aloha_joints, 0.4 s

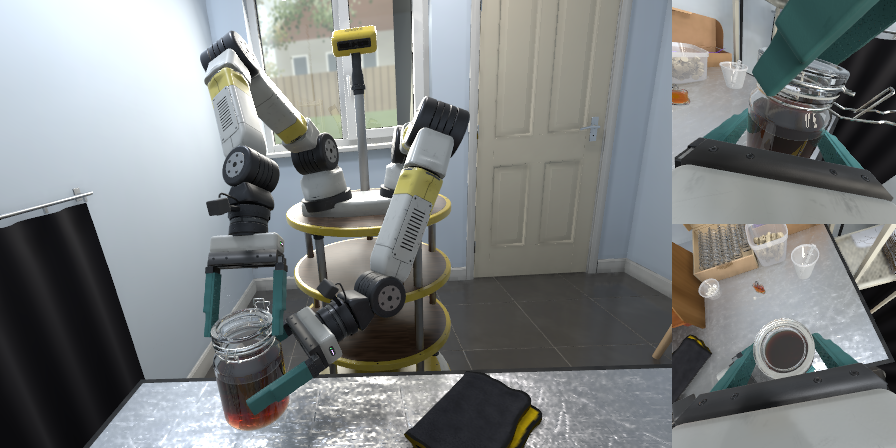R joints 22 43 25 100 99 -20 64, 759 -203 147, 55 -1 -84, -2 -100 0, 94. L joints -1 76 16 81 114 41 10, 765 -209 59, 48 -83 -28, -87 -50 0, 104. Camera 1202 -7 432, -96 -9 -28, -6 99 -9
[-0.015, 1.323, 0.276, 1.416, 1.988, 0.718, 0.182, 0.94, 0.382, 0.749, 0.428, 1.750, 1.722, -0.352, 1.122, 0.85]

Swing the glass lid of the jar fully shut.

[-0.015, 1.320, 0.277, 1.424, 2.007, 0.718, 0.167, 1.00, 0.377, 0.753, 0.423, 1.746, 1.718, -0.354, 1.134, 1.00]
